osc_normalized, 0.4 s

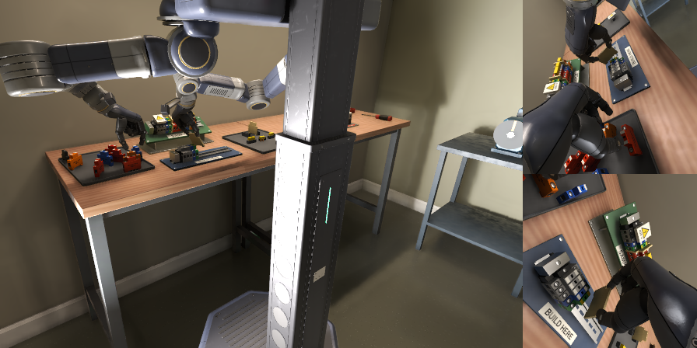R 428 35 921, -1 -49 -87, 97 19 -11, 22, tips 15 21 124, 15 72 125, 7 44 64, -10 42 57, -22 41 52. L 432 245 917, 0 -5 -100, -17 98 -5, 23, tips 15 -21 125, 15 -73 126, 6 -44 74, -9 -40 66, -21 -39 59. Base. Camera -579 570 1235, 70 -60 -39, -65 -76 3

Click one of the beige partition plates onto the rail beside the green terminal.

[0.000, -0.002, 0.023, 0.000, 0.000, 0.000, 0.85, 0.000, 0.000, 0.000, 0.000, 0.000, 0.000, 0.000, 0.000, 0.000, 0.000, 0.000, 0.000, 0.000, 0.000, 0.000, 0.000, 0.000, 0.000, 0.000, 0.000, 0.000, 0.52, 0.000, 0.000, 0.000, 0.000, 0.000, 0.000, 0.000, 0.000, 0.000, 0.000, 0.000, 0.000, 0.000, 0.000, 0.000, 0.000, 0.000, 0.000]
